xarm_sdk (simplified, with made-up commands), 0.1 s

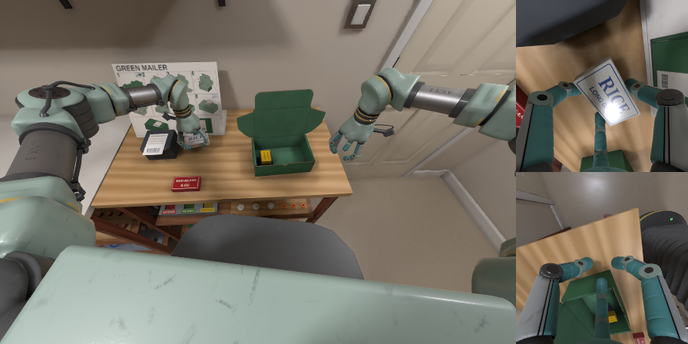R 531 -253 975, 0 0 -100, -79 61 0, 33, tips 0 -24 146, 21 12 147, -21 12 146. L 586 332 901, 0 0 -100, 94 34 0, 63, tips 0 45 147, 32 -22 146, -29 -20 145. Base. Head 6 56. Camera 98 8 1456, 54 6 -84, 11 -99 0
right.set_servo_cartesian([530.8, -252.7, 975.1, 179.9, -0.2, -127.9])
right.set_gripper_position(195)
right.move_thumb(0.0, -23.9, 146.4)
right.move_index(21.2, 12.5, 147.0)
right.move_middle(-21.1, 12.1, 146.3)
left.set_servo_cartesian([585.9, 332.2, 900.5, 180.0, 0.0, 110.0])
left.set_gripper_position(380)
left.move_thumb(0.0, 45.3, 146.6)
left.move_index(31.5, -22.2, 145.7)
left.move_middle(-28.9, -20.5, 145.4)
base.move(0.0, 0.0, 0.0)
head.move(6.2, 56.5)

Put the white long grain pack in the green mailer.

right.set_servo_cartesian([530.3, -253.0, 975.4, 179.9, -0.2, -127.9])
right.set_gripper_position(193)
right.move_thumb(0.0, -23.6, 147.0)
right.move_index(20.8, 12.4, 146.9)
right.move_middle(-21.3, 12.6, 146.6)
left.set_servo_cartesian([585.0, 332.3, 918.3, 180.0, -0.1, 110.0])
left.set_gripper_position(293)
left.move_thumb(0.0, 28.6, 143.5)
left.move_index(24.5, -8.7, 142.7)
left.move_middle(-25.4, -8.0, 143.5)
